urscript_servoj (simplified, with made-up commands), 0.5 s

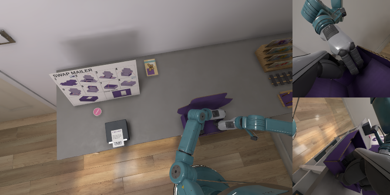R joints 52 38 -65 112 46 -66 -22, 458 -112 834, 30 -24 -92, 18 96 -19, 5, tips 14 37 123, 21 57 124, 4 57 124. L joints 52 2 -48 62 83 -60 -74, 506 -105 851, 11 -38 -92, 17 92 -36, 0, tips 34 -69 99, 21 -44 63, 5 -40 64. Torso joints 299. Base. Camera 386 373 1812, 34 -11 -93, -31 -95 0
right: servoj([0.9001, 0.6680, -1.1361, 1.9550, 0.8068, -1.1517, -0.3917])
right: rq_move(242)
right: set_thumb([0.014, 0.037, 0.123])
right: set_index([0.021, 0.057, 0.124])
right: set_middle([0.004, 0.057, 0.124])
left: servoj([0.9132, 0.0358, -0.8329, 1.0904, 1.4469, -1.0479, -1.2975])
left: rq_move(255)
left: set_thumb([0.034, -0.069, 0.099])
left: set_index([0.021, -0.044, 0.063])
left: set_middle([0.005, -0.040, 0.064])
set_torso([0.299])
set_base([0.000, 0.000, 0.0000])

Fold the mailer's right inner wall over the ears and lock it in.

right: servoj([0.9008, 0.6665, -1.1367, 1.9564, 0.8058, -1.1549, -0.3900])
right: rq_move(222)
right: set_thumb([0.014, 0.033, 0.123])
right: set_index([0.021, 0.061, 0.124])
right: set_middle([0.004, 0.061, 0.124])
left: servoj([0.9334, 0.0932, -0.8316, 1.2195, 1.4121, -1.0904, -1.1854])
left: set_thumb([0.033, -0.045, 0.118])
left: set_index([0.020, -0.043, 0.062])
left: set_middle([0.006, -0.040, 0.065])
set_base([0.000, 0.000, 0.0003])
